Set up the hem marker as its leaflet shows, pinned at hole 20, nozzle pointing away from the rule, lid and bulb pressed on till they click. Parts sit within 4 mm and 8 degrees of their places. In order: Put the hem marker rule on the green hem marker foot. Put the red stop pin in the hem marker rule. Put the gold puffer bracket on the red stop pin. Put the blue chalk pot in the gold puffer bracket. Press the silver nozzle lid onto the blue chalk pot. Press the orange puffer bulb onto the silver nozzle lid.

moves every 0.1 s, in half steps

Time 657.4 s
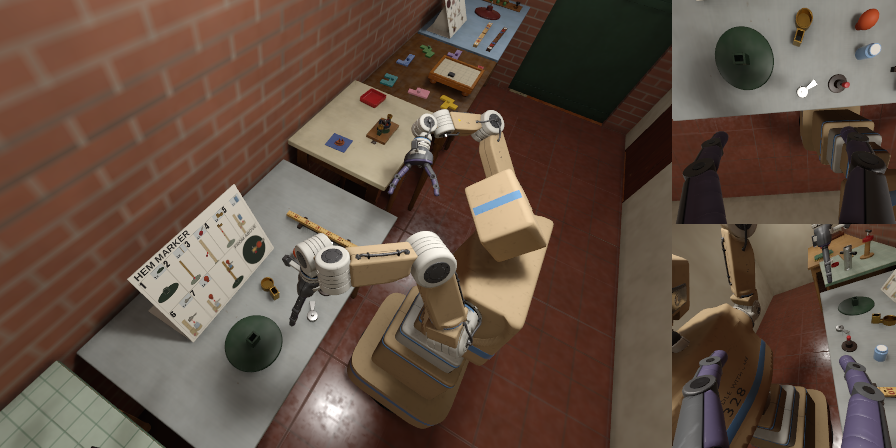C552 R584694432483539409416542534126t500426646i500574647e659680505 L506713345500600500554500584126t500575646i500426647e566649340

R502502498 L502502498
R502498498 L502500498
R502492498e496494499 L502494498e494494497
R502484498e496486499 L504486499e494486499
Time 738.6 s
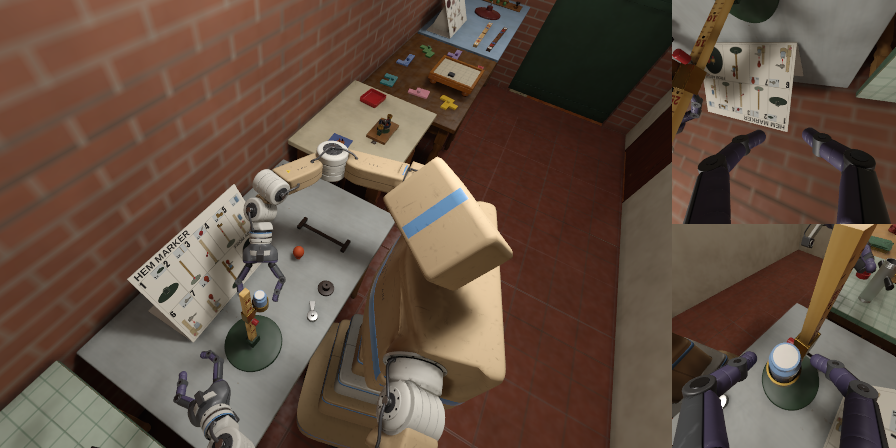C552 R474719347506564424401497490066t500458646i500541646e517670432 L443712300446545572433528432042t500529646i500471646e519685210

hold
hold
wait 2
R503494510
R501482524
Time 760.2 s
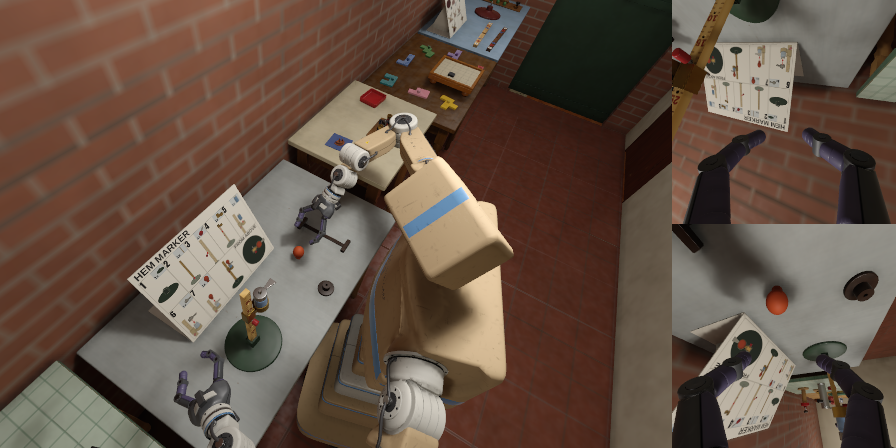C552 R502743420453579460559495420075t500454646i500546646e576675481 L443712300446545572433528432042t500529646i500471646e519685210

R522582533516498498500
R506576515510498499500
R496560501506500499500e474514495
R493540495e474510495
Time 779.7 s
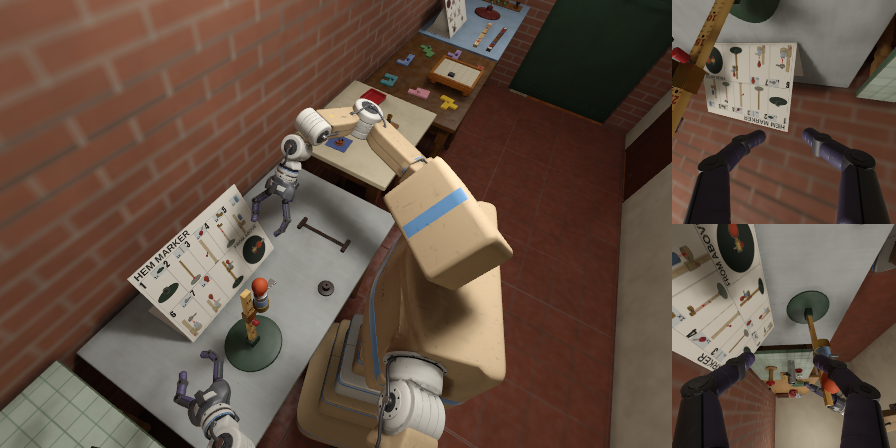C552 R472701395468579447582495443067t500458646i500542647e539655463 L443712300446545572433528432042t500529646i500471646e519685210

done
